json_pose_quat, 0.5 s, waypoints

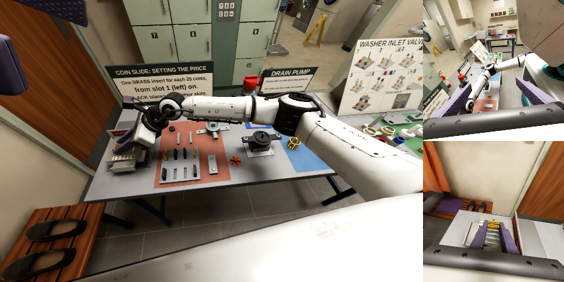R 486 223 66, 9 81 -58, 99 -11 1, 31. L 292 71 427, 7 -89 -45, -100 -9 2, 128. Base. Head -13 52. Camera 141 -18 452, 61 -13 -78, -22 -98 0
{"right": {"position": [0.486, 0.223, 0.066], "rotation": [0.301, -0.660, -0.596, -0.344], "gripper": 0.031}, "left": {"position": [0.292, 0.071, 0.427], "rotation": [0.360, 0.634, -0.569, 0.382], "gripper": 0.128}, "base": [0.000, 0.000, 0.000], "head": [-0.221, 0.900]}

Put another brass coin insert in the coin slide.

{"right": {"position": [0.485, 0.221, 0.070], "rotation": [0.290, -0.671, -0.601, -0.323], "gripper": 0.048}, "left": {"position": [0.295, 0.073, 0.426], "rotation": [0.361, 0.634, -0.568, 0.381]}}
